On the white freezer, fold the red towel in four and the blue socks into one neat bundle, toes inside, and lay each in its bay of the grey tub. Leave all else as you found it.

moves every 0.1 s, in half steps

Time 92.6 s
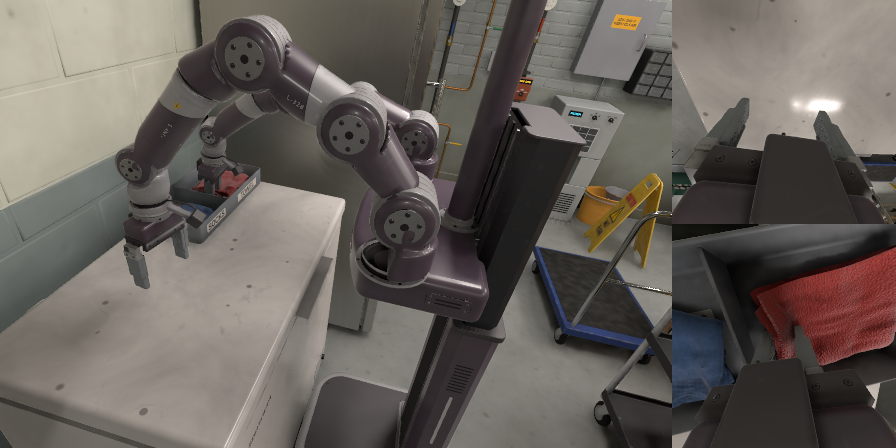C533 R417652516488597518522485596030e483561490 L428630395500600500539500592094e477523387

R500462482
R499450484
R499440487
R503432492499500501514
R520430495497500505500
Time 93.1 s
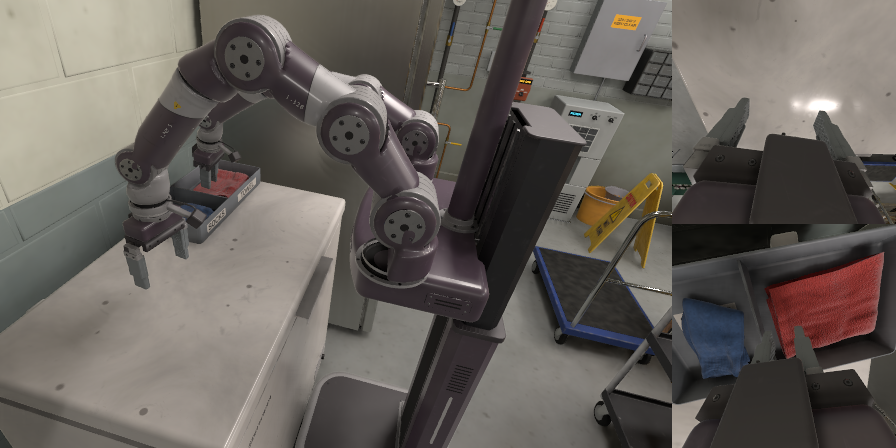C533 R417638513487597518523485596030e485550487 L428630395500600500539500592094e477523387

R540430497495500512536
R560432498492498518500e554392506 Le497504500
R572438500490498519520
R572442503490500519500
R566450502492500518508
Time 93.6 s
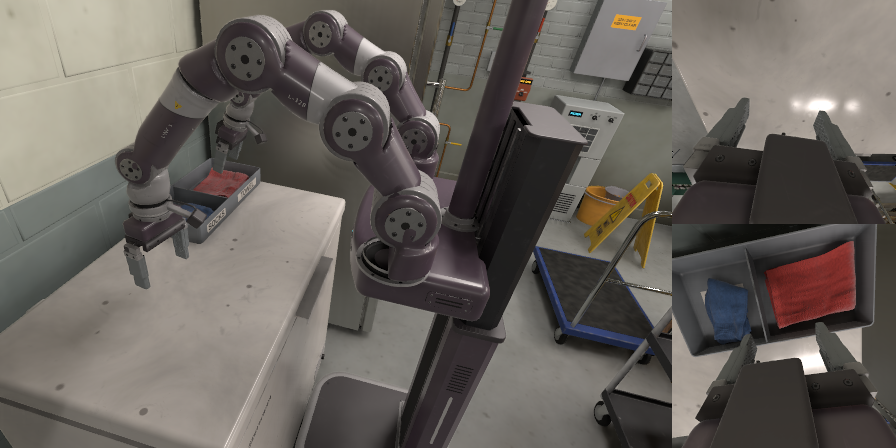C533 R432621512470595512523495597086e501523489 L428630395500600500539500592094e477523387

R550462501494500514500
R534474502495500507500
R517486501497500503500
hold
hold
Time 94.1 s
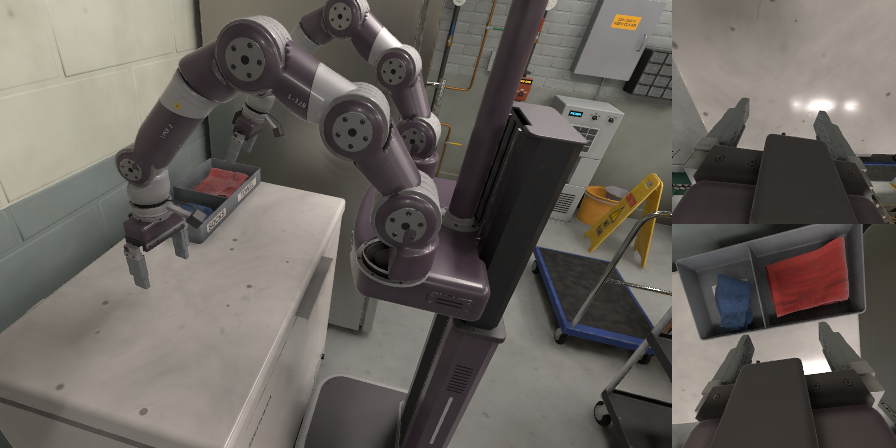C533 R440615512463593508523501597094e509515489 L428630395500600500539500592094e477524387

hold
R503498500
hold
hold
hold
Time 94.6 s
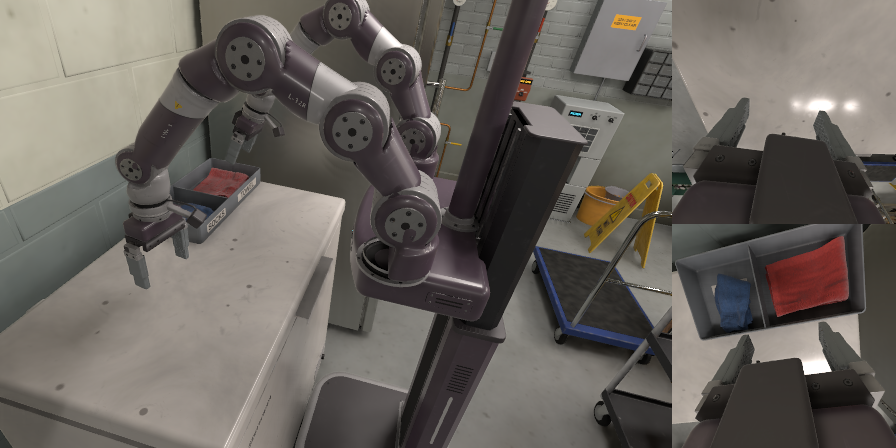C533 R440615512463593508523501597094e509515489 L428630395500600500539500592094e477523387

hold
hold
hold
hold
hold
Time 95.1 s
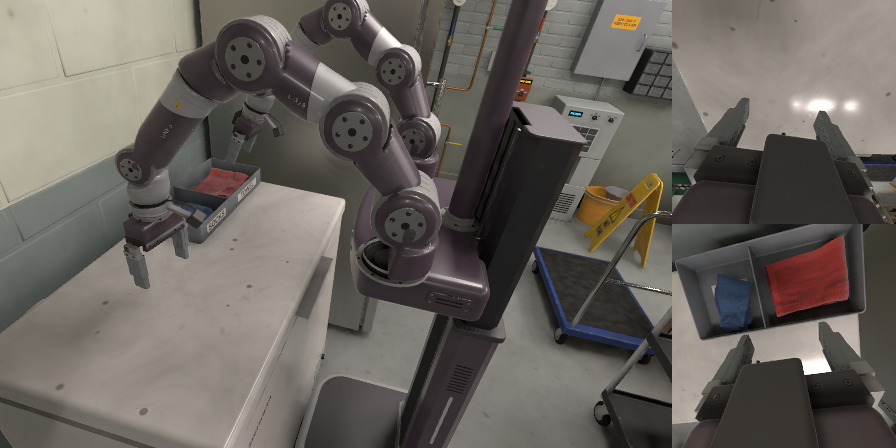C533 R440615512464593508523501597094e509515489 L428630395500600500539500592094e477523387

done
